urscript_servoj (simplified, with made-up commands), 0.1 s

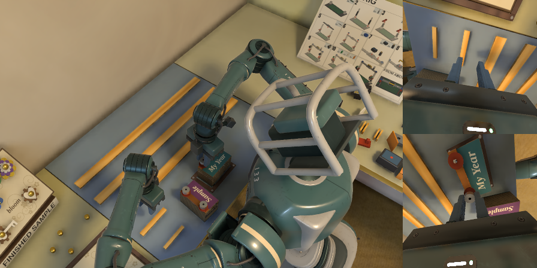R joints 105 14 -87 113 -74 90 -163, 318 17 96, 2 1 -100, -99 14 -1, 21. L joints 131 60 -120 126 -71 84 -30, 352 240 85, 0 0 -100, 100 0 0, 32. Torso joints 250. Base. Camera -52 549 1055, 36 -50 -79, -79 -61 3
right: servoj([1.8407, 0.2432, -1.5125, 1.9676, -1.2991, 1.5752, -2.8370])
right: rq_move(206)
left: servoj([2.2817, 1.0517, -2.0871, 2.2026, -1.2347, 1.4726, -0.5212])
left: rq_move(181)
set_torso([0.250])
set_base([0.000, 0.000, 0.0000])

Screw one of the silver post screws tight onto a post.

right: servoj([1.8359, 0.2433, -1.5173, 1.9710, -1.3058, 1.5708, -2.8351])
right: rq_move(220)
